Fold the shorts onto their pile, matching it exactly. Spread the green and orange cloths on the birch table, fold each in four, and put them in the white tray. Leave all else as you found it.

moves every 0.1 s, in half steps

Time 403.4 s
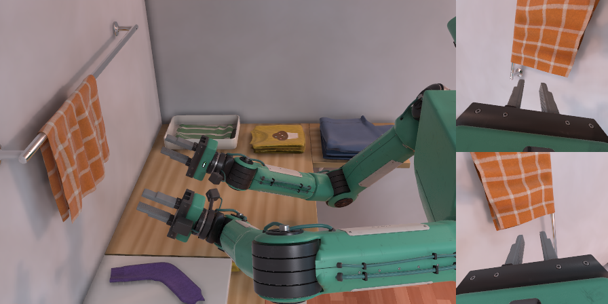C532 R454666527410458509542409496031e579730559 L448666465410457509458590504030e522639385

hold
hold
R502498501
R503498503
hold
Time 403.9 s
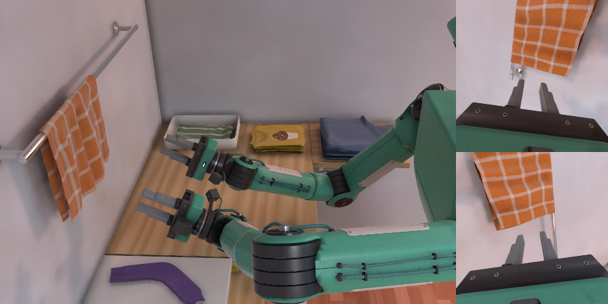C532 R454666528410458509542409496031e579730559 L448666465410457509458591504030e522639384

hold
hold
L503500499
R502506501e496508499 L503508499e499514502
R502520501e496520499 L503520499e499528502
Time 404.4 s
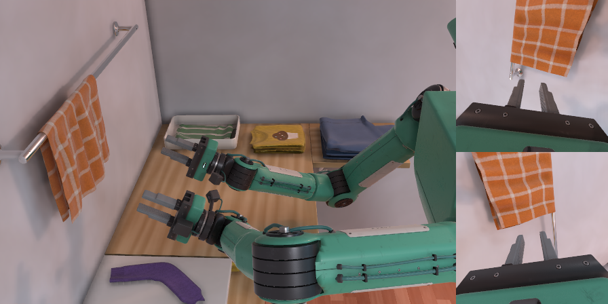C532 R454667528410458509542409496031e579731559 L448667465410457509458591504030e522640384

R502536501e499534497 L503534499e499540502
R503546499e500542494 L502544501e499548504
R503552499e503548492 L502552501e498554506
R503544499e499544496 L503546499e499550504
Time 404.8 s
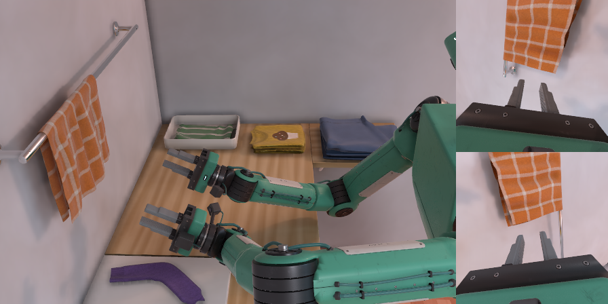C532 R454678528410458509542409496031e580739559 L448678465410458509458591504030e521649385

R502538501e497542497 L503540499e499546502
R503536499e496542499 L503536499e499544502
R503542499e497544497 L503540499e499548502
R502540501e496542499 L503540499e499546502
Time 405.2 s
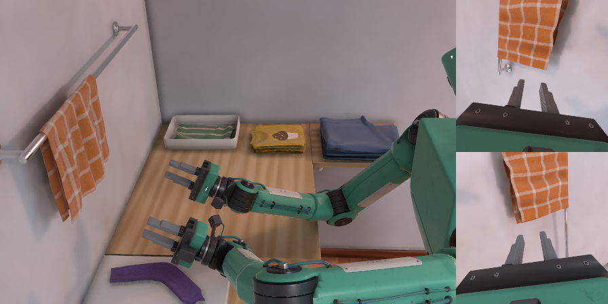C532 R454686528410458509542409496031e579749558 L448686465410457509458591504030e522658385

R502540501e499542497 L502542501e499546504
R503538499e499540497 L502540501e499544504
R503538499e497540497 L503536499e499542502
R503538499e496540499 L503538499e499544502
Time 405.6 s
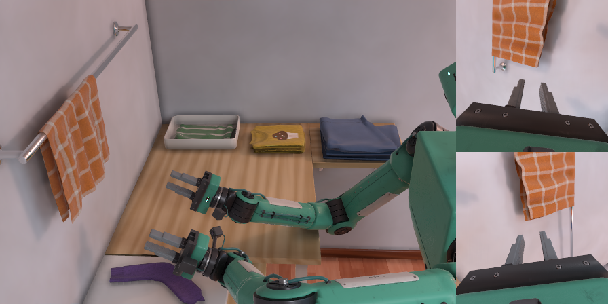C532 R454694528410457509543410495031e580757558 L448695465410457509458590504030e521667385

R502532501e496538501 L503534499e499542502
R499502504 L499504504
L502504501
R502498501
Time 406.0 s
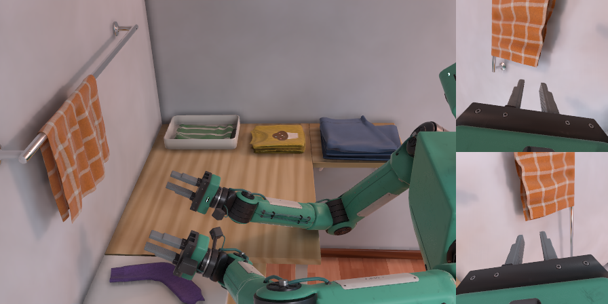C532 R454694528410458509542409496031e579758558 L448695465410457509458591504030e521668385

hold
hold
Re494494511
R503496499e487474542
Re481454570
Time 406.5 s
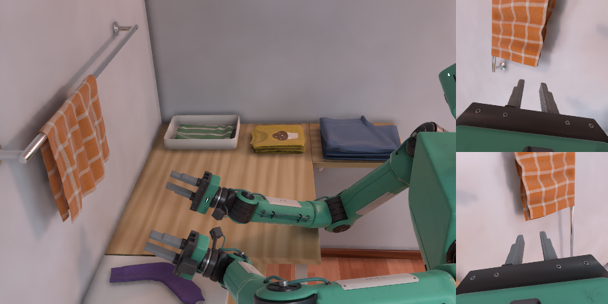C532 R454694528410458509542409496031e578756562 L448695465410458509458591504030e521668385

Re478442577
Re476436572
Re476432566
R501496498e474428559
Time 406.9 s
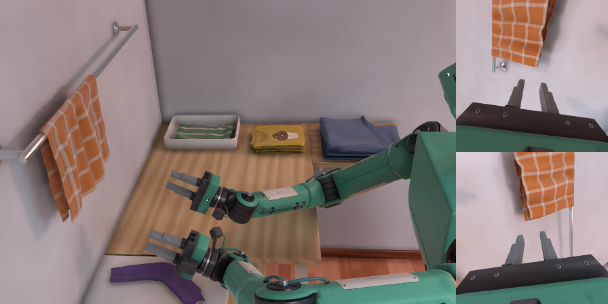C532 R454694528410458509542409496031e574743578 L448695465410457509458591504030e521668385

Re473426552
R503496499e472422547
Re473422539
R503496499e473422533
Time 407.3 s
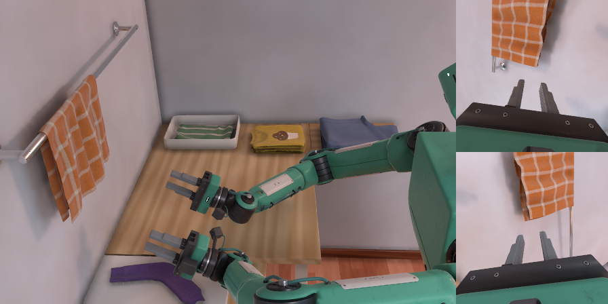C532 R454694528410458509542409496031e569727588 L448695465410457509458591504030e521668385

Re473422526
R501496496502500501500e474422520
Re474424512
R501498498e483448506
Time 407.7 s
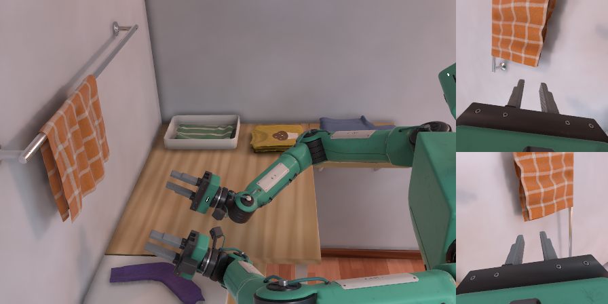C532 R454694528410457509542410495031e564710593 L448695465410457509458591504030e521668385

hold
hold
R503496499
hold
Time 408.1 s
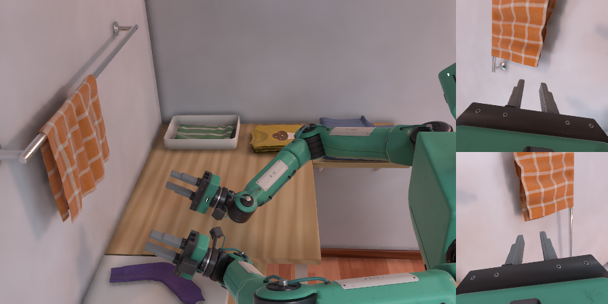C532 R454694528410458509542409495031e563708594 L448695465410457509458591504030e522668385

R498496499499500502500 L496498499499500502500
R477490500501500509500 L478494503501500509500
R455486501501500515500 L457490508502500513500
R446484502502500518500 L445490510502500518500e491522542
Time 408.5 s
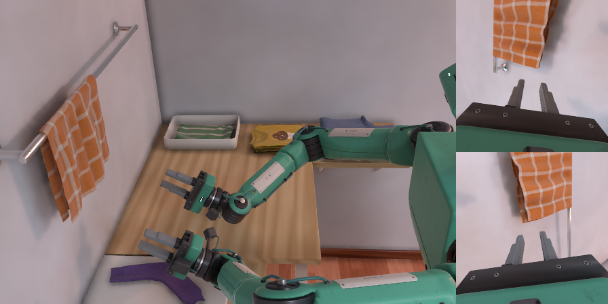C532 R449693528412452509547412495031e560708590 L443694466412453508453588505030e521670387

R446484502502500518500 L446490508502500518500e492520544
R449482501502500518500 L450486509502500518500e494532540
R451482499502500518500e465496451 L450486509502500518500e494552534
R449482501502500518500e461490443 L446488508502500518500
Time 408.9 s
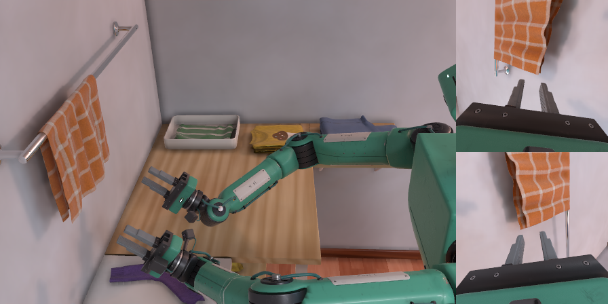C532 R437690529419441508558419494031e553708581 L431691468420441508441581506030e519677395

R449480501501500520500 L447490506502500518500
R449486501500498517500 L448490509500500517500
R449486501500500517500 L448490509500500517500
R448484502502500518500 L448490509502500518500
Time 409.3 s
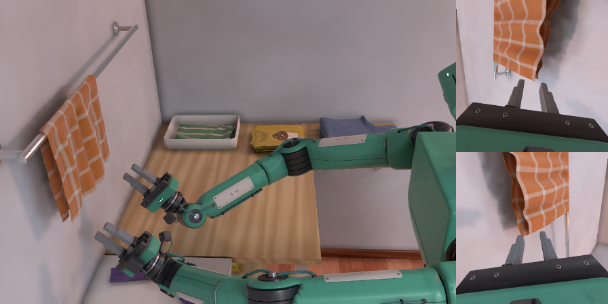C532 R425687529428431507569428494031e546706568 L419689470428431507431572506030e519685407

R455484501503500516500 L455492507503500516500
R475488499501500509500 L475492504
hold
L505494498500500500500
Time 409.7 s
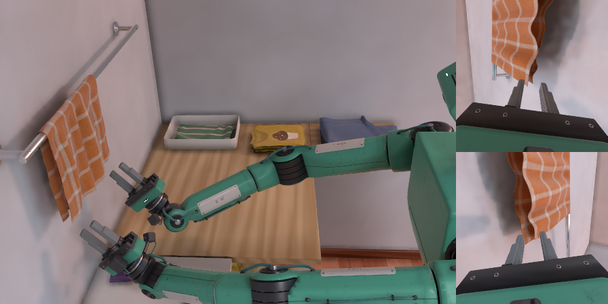C532 R418685529434425506574433493031e541705556 L412688471433426506426567507030e521692418

hold
hold
hold
hold
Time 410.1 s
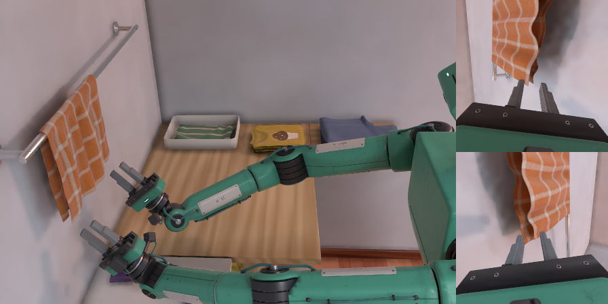C532 R418685529433426506574433493031e541705557 L412688471433426507426567507030e521692418

hold
L505496498
hold
hold
L504496499
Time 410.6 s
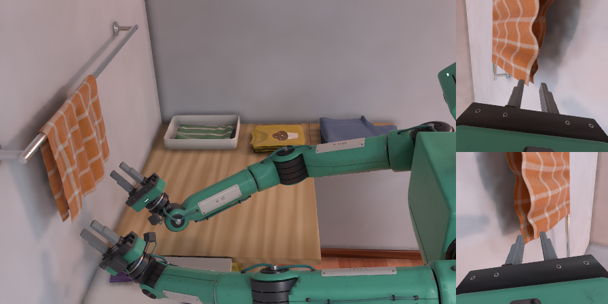C532 R418685529433426506574433493031e541705557 L413688471433426506426567507030e521692418

R498488499 L500490500
R492480499 L496482499
R487476500 L492478499
R487478502 L492478499
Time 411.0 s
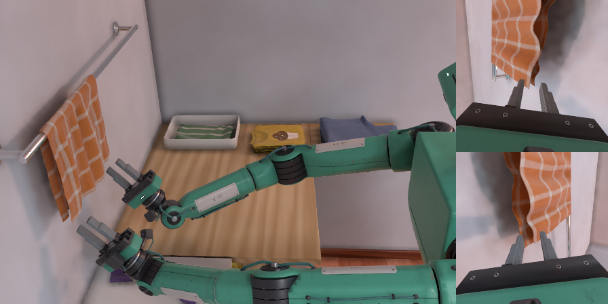C532 R416681529434425506574433493031e540703554 L411685471433426506426567507030e521691419

R487478502 L494480500
R489476500 L494480500
R494476500 L498478499
R500476500 L503476499
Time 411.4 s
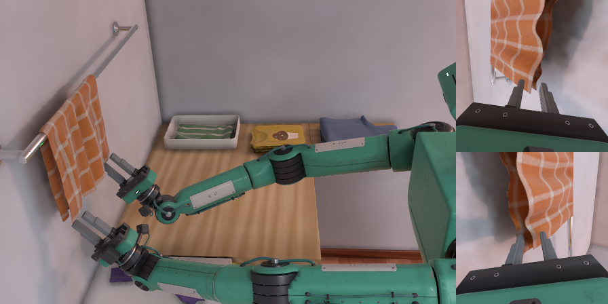C532 R413677530434426506574433493031e538701551 L409681472433426506426567507030e521690421

R504476499 L503476497
R504476499 L505478498
R503476499 L504476499
R504476499 L504476499
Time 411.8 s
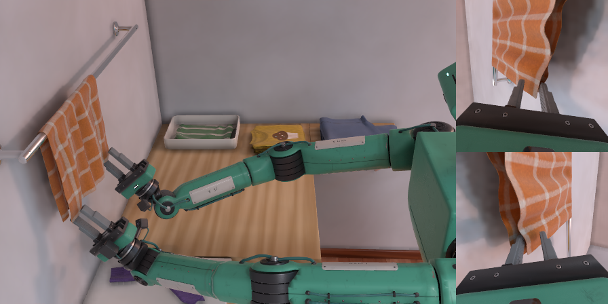C532 R413673530433426506574433493031e538699552 L409677472433426506426567507030e520687419

R504476499 L503476497
R504476499500500500485 L503478497500500500486
R503482499 L503484497
R503490499500500500475 L503492499500500500490
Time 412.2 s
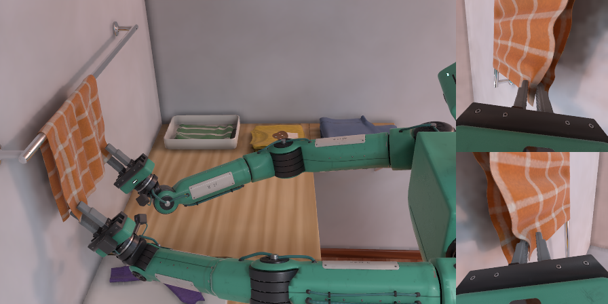C532 R413669530433426507574433493006e538697553 L409674472433426506426567507016e520685418

R503496499 L503496499500500500492
R502496501 L503496499500500500491
L503494499500500500495
L504496499500500500495
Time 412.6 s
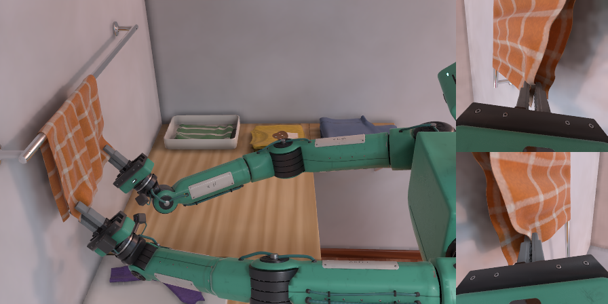C532 R412669530433426506574433493002e538697553 L408673472433426506426567507010e520685419

L504498499500500500495
L505498498500500500495
L505498498500500500495
hold
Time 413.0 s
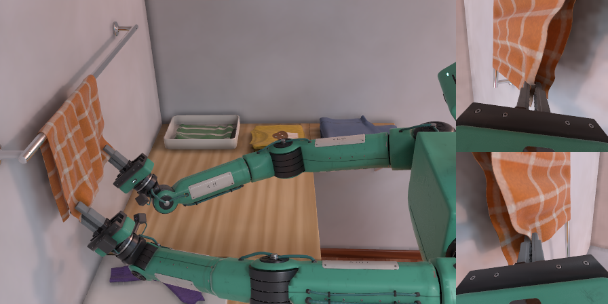C532 R412669530433426506574433493002e538697553 L408673472433426506426567507009e520685418

hold
hold
L503498499501500504510
L503500499501500509508
L504504499500500511500
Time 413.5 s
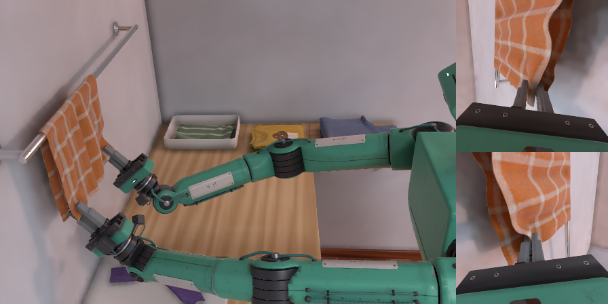C532 R412669530433426506574433493002e538697553 L408674472436423506424564508017e521687422

L509502499501500509491
L510498497502500507500
L510494497501500504495
L508494496
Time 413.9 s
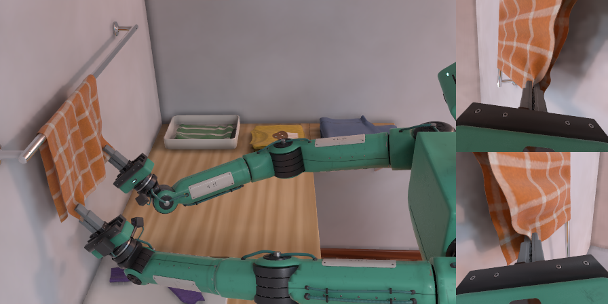C532 R412669530433426506574433493002e538697553 L408674472439421506421561508002e522691427

L508492496
L508492496
L510492497
hold
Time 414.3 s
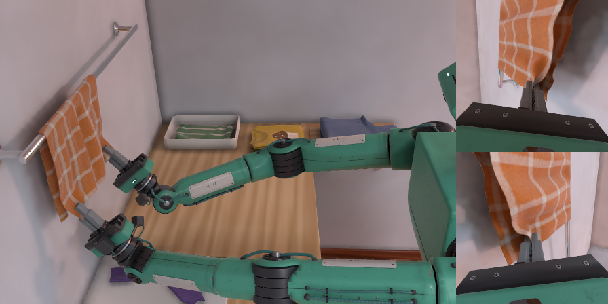C532 R412669530433426506574433493002e538697553 L409673472439421506421561508002e521690425

hold
L505498498499500502500
hold
hold
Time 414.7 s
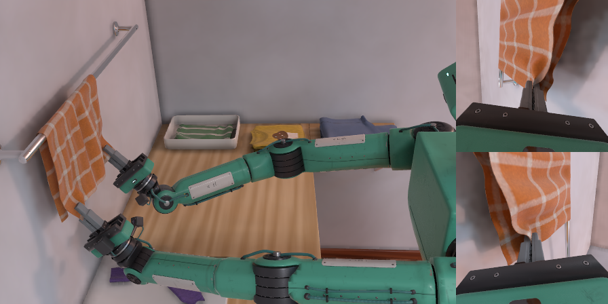C532 R412669530433426506574433493002e538697553 L409673472440420506421560507002e522690426

hold
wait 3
B497498500
B487493502
B473486504
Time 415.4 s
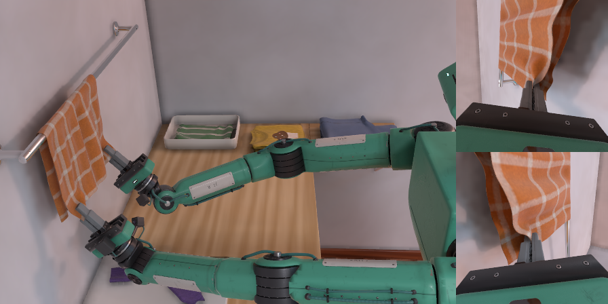C532 R413669530433426506574433493002e540697554 L410674472440420506421561507002e524690427

B461481505
B456478506
L511492498 B459480505
B470485504
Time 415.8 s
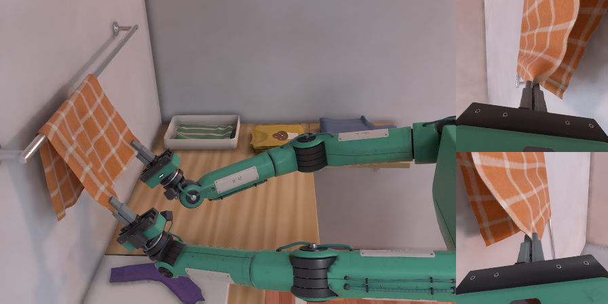C532 R433667534434425505574433495002e556696559 L430672475440420505420560506002e542690431

L496508494 B485492502
hold
hold
hold
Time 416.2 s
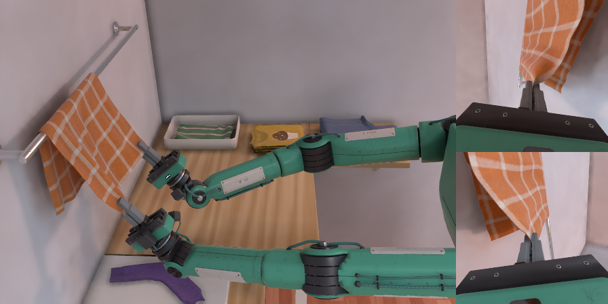C532 R434670534433426505574433495002e560697558 L432674475439421505421561506002e546691433

hold
hold
hold
L503500497
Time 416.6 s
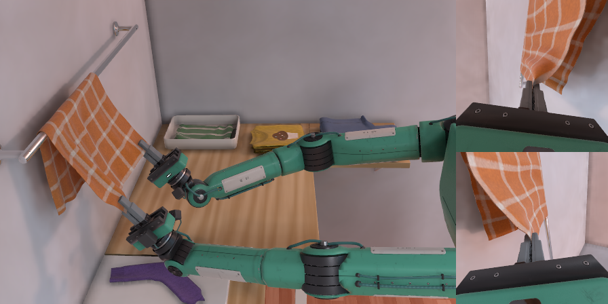C532 R435668534433426505574433495002e560697559 L433673476440420505420560506002e546690432

hold
hold
hold
hold
hold
